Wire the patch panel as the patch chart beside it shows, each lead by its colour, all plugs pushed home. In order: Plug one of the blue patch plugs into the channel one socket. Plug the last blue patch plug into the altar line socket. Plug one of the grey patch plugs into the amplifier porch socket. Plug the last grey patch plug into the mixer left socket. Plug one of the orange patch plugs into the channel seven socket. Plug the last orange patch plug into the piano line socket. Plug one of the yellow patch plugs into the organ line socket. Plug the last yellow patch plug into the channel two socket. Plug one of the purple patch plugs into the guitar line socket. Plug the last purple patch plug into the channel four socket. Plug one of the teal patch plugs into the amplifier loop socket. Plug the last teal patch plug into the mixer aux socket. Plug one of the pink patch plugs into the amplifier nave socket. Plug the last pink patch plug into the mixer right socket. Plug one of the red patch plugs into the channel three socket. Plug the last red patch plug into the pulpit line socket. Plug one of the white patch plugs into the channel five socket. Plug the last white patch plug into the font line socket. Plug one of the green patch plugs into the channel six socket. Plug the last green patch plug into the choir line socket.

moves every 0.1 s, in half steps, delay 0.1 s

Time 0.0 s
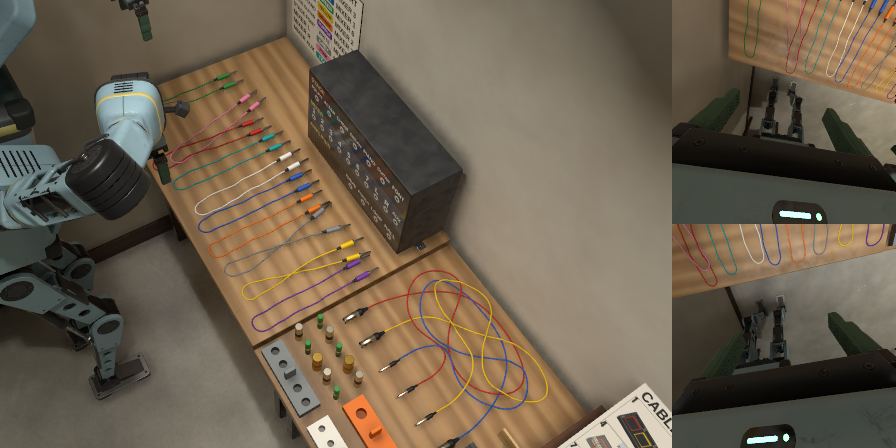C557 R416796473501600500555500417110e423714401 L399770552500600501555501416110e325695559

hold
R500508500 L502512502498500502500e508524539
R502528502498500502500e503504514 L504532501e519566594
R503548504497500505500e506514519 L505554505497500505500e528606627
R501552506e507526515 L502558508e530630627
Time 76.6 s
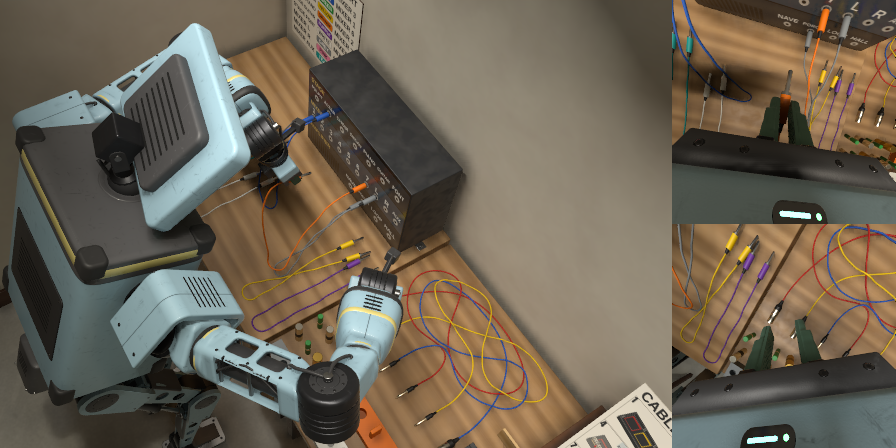C557 R538842417509593536597500477030e508760331 L494824485534592521552500415012e433782538

L565456481509498484500e533466461
L568484505511500482500
L568512525511500482500
L568524535511500482500
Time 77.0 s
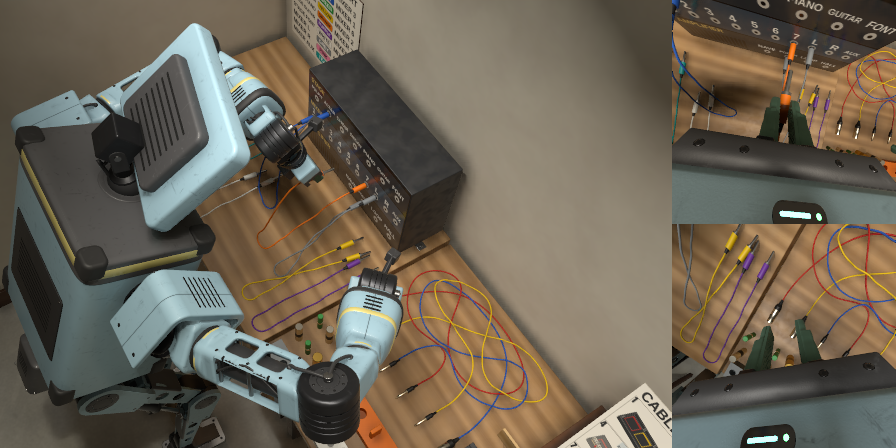C557 R538842417509593537597500477030e508760331 L508819485544585528553500415012e438778532

L562536536508500488500
L556540534505500493500
L549540531e505518495
L540536527
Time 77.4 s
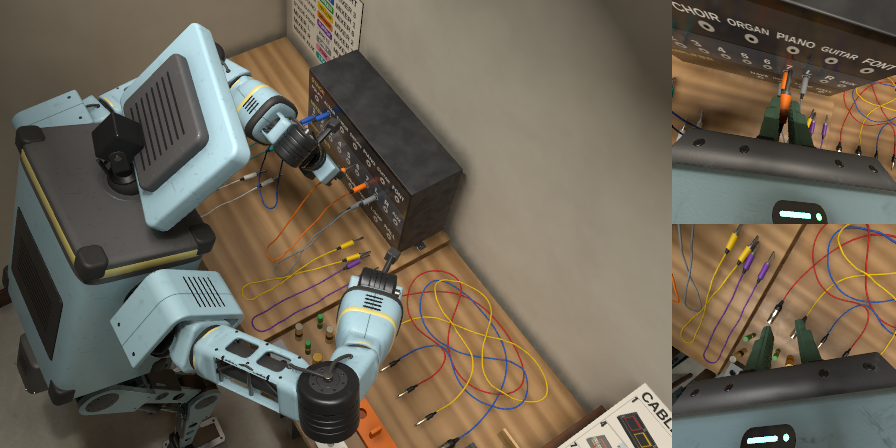C557 R538842417509593537597500477030e508760331 L520827492549581531553500415012e440783531

L524522518
hold
hold
hold
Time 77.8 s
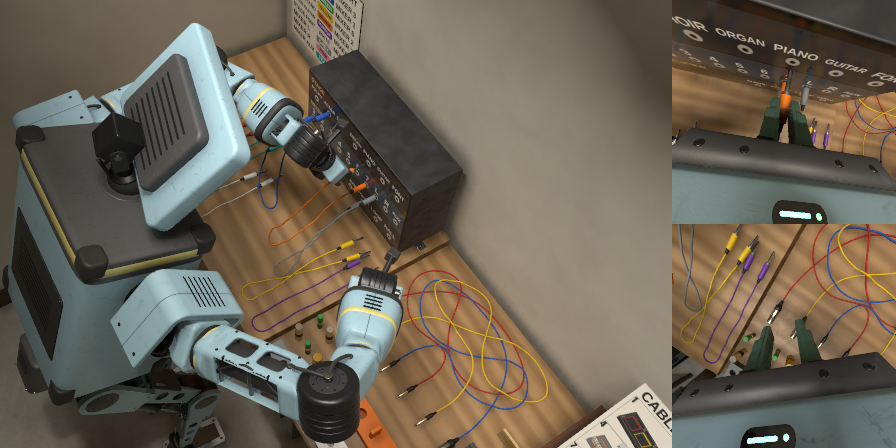C557 R538842417509593537597500477030e508760331 L523829494550581531553500415012e440784530

hold
hold
hold
L502502500498500502500
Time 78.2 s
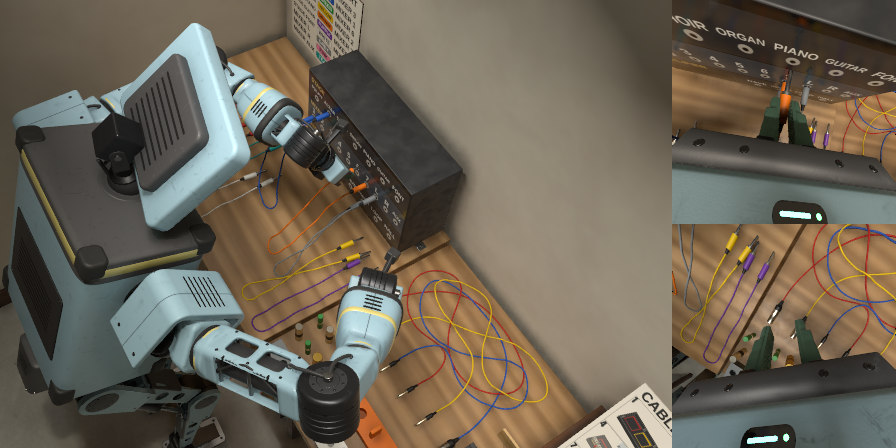C557 R538842417509593537597500477030e508760331 L523829494549581531553500415012e440784530

L505502503497500505500
L509500506
L516500509
L521500512
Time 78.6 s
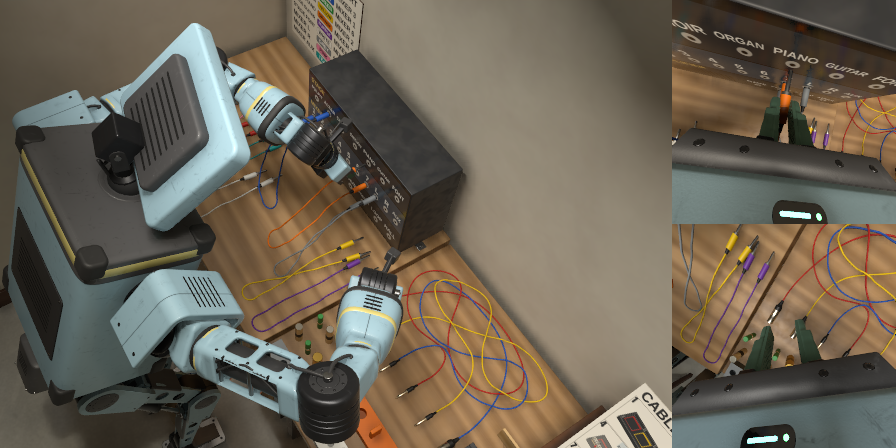C557 R538842417509593537597500477030e508760331 L525830495548583530553500415012e441785529

L521500514
L524500516
L524500516
L526500517
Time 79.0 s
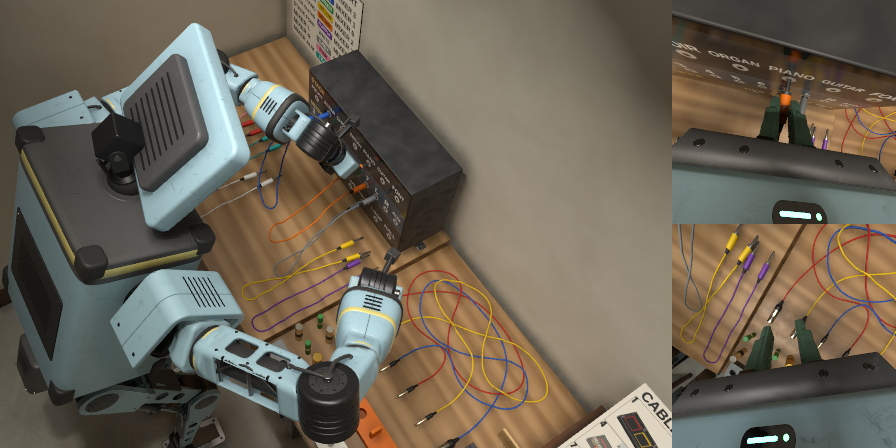C557 R538842417509593537597500477030e508760331 L529830497547583529553500415012e441785528

L526500519
L528500519
L524500518
hold
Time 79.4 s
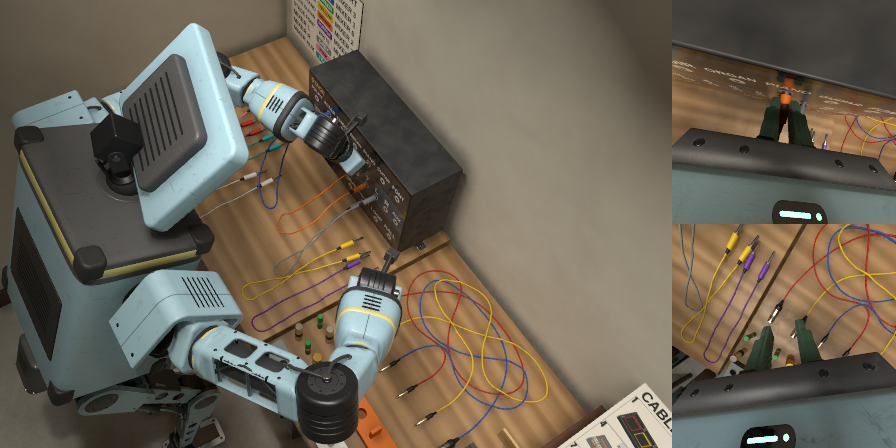C557 R538842417509593537597500477030e508760331 L533830499546584529553500415012e443785526

hold
L507500507
L503500504e493492507
L501500504
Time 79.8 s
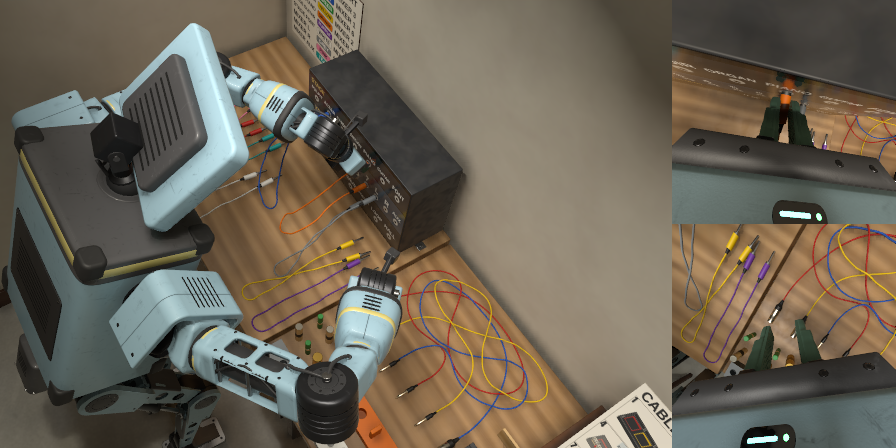C557 R538842417509593537597500477030e508760331 L533830499547583529552500415012e443786526

hold
hold
L503500504502500498517
hold
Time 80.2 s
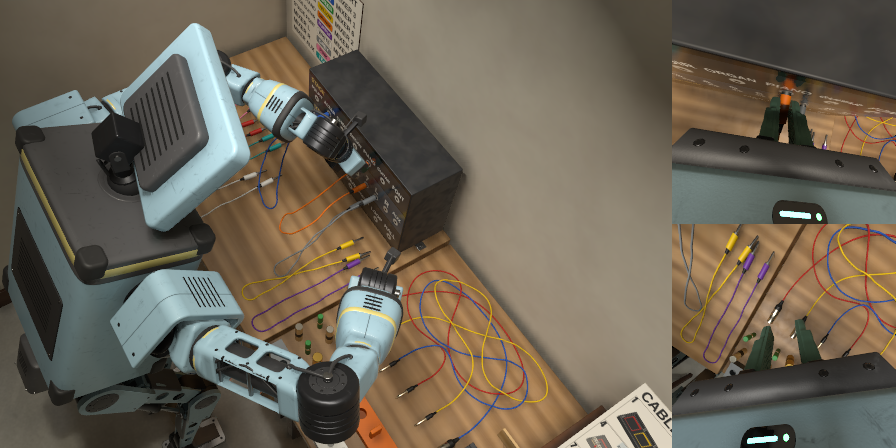C557 R538842417509593537597500477030e508760331 L533830499548583529552500415019e442785527

hold
hold
L491488494
L479466486
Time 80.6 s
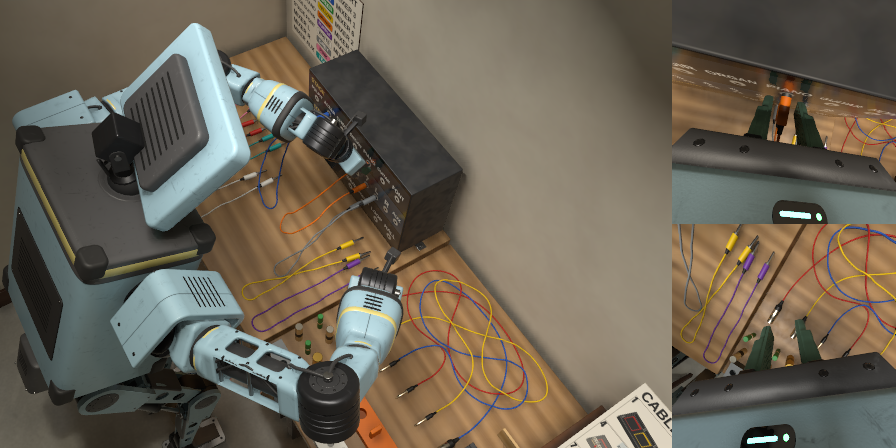C557 R538842417509593537597500477030e508760331 L532829499548582530552500415029e442784527

L462454473497498505500
L438462455492498512500
L421486441489498518500e493486507
L411510432486498523500e498498502
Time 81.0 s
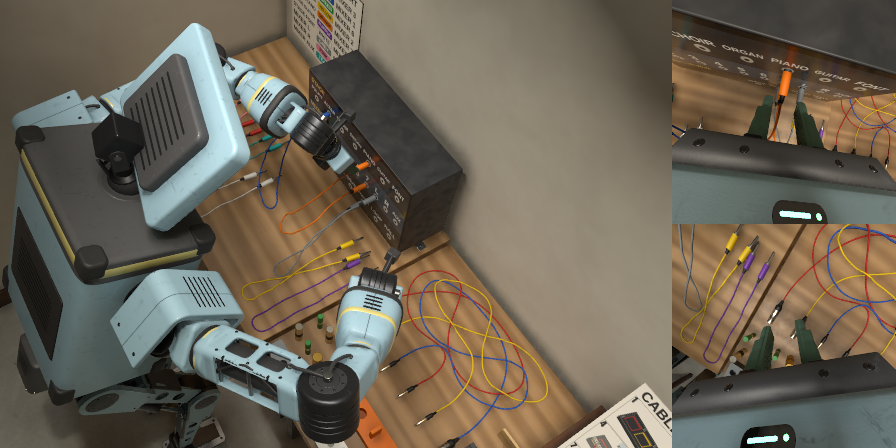C557 R538842417509593537597500477030e508760331 L522822492544586527553500415029e441781529

L412534426485498526500e504514497
L419554422484496524500e508530490
L441572428489494518500e514542481
L469584439494494509500e519546472
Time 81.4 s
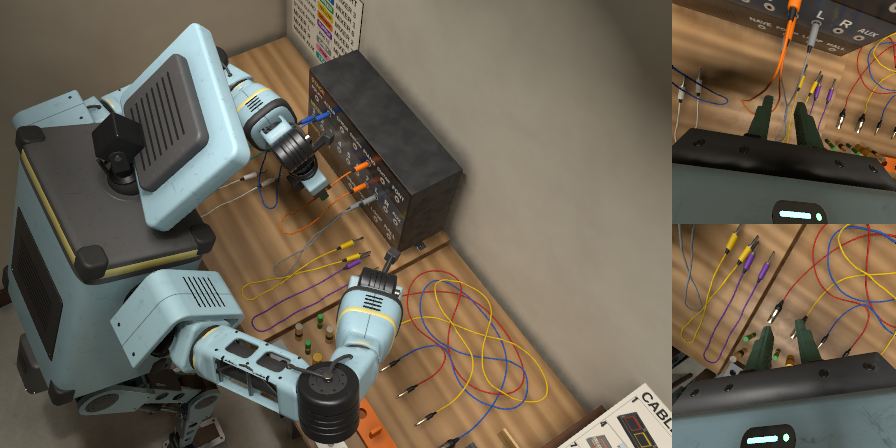C557 R538842417509593537597500477030e508760331 L504832475527594518556500417029e442785527

L494590452500494502500
L513584465503494495500
L531580480508496488500
L552578496513496481500
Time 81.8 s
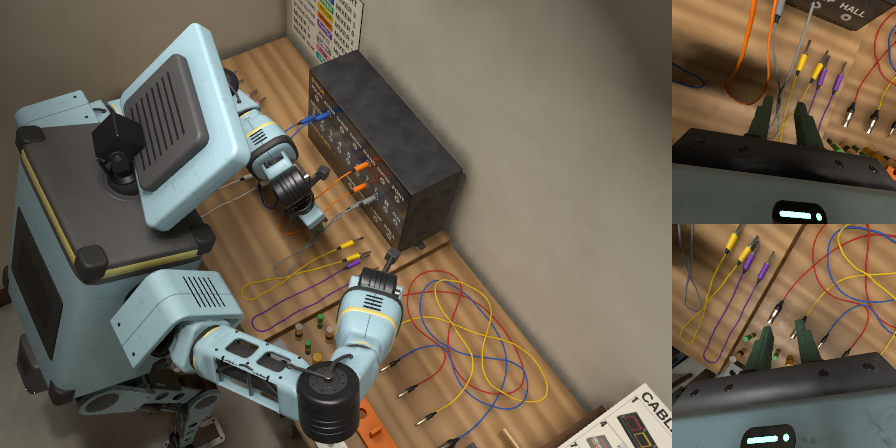C557 R538842417509593536597500477030e508760331 L506851467529593521559500419029e446795520

L565564509516496478500e515524462
L568540523516498478500e513512471
L564532532514500481500e506512480
L556548534511500484500e504524481
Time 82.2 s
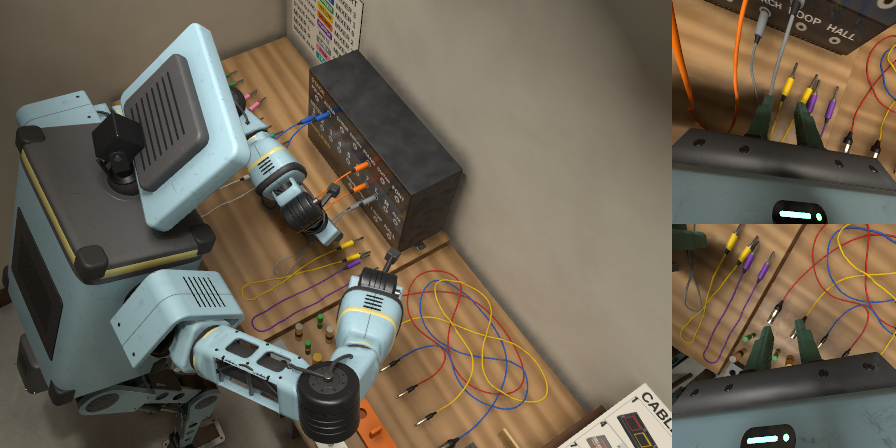C557 R538842417509593536597500477030e508760331 L518860470540586531561500421029e449799514

L545558530508500488500
L529562521
L515548511502500498500
L505524505
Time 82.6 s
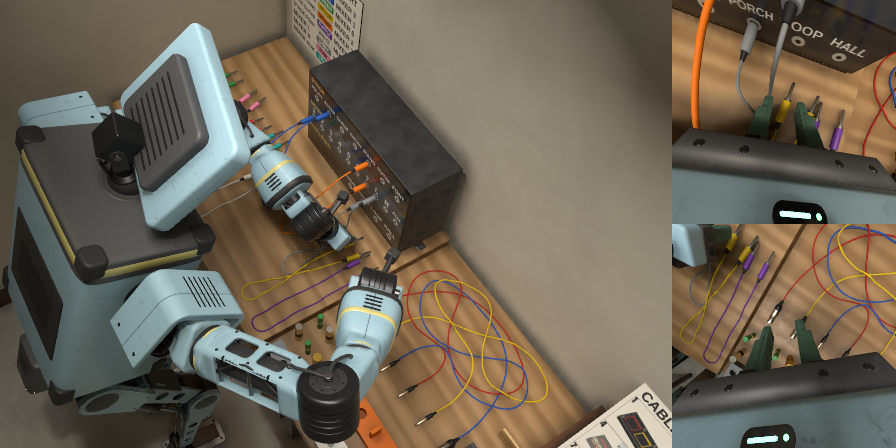C557 R538842417509593536597500477030e508760331 L526872475546582535561500421029e449805509

hold
L500502500
hold
hold
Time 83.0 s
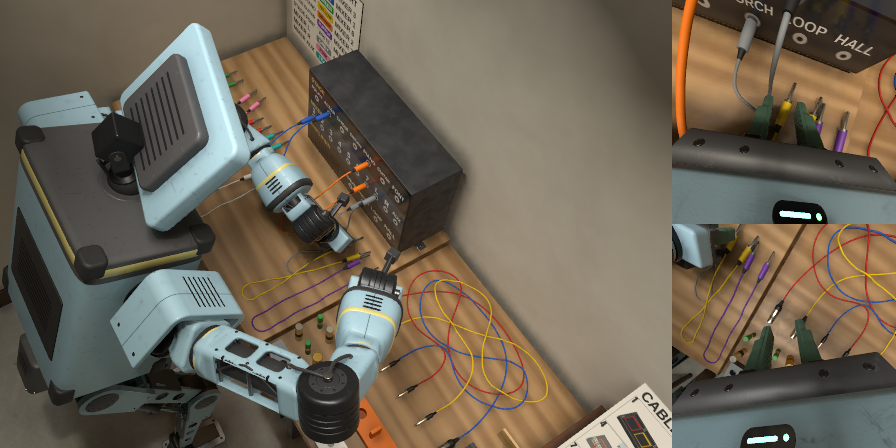C557 R538842417509593537597500477030e508760331 L527874476546581536561500421029e449807509

hold
hold
hold
hold
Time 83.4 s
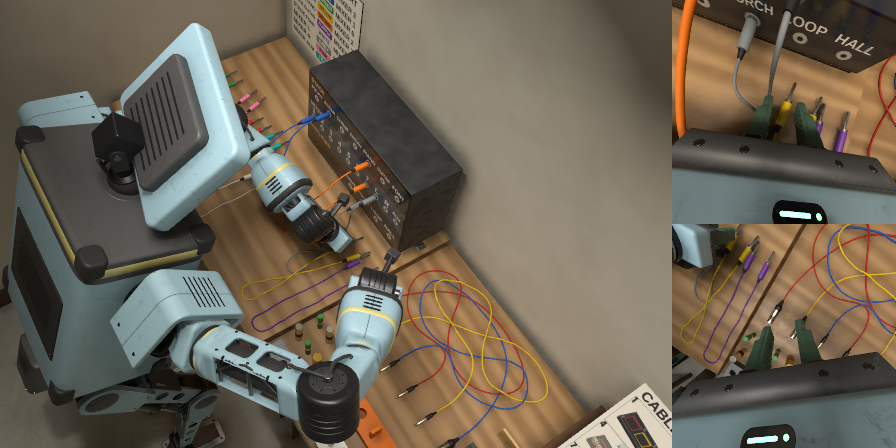C557 R538842417509593537597500477030e508760331 L527874476546581536561500421029e449807509

hold
hold
hold
hold
